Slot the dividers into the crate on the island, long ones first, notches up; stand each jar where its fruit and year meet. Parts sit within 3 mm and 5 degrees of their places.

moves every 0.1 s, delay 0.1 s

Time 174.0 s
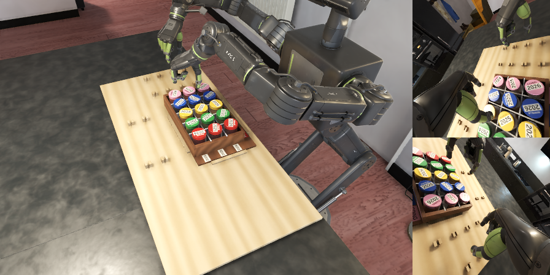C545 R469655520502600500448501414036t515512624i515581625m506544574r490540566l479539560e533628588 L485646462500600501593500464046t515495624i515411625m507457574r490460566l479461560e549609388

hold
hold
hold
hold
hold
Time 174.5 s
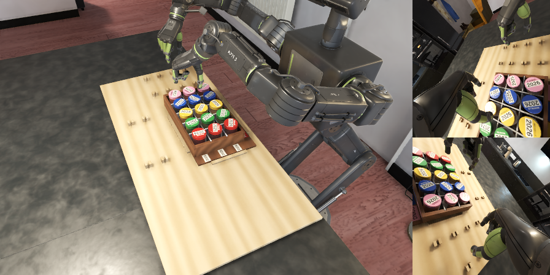C545 R469655520502600500448501414036t515512624i515581625m506544574r490540566l479539560e533628588 L485645461500600500593500464046t515495624i515411625m507457574r490460566l479461560e550608387

hold
hold
hold
hold
hold
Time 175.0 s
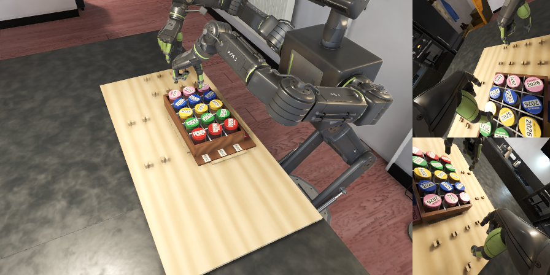C545 R469655520502600500448501414036t515512624i515581625m506544574r490540566l479539560e533628588 L485645461500600500593500464046t515495624i515411625m507457574r490460566l479461560e550608387

done
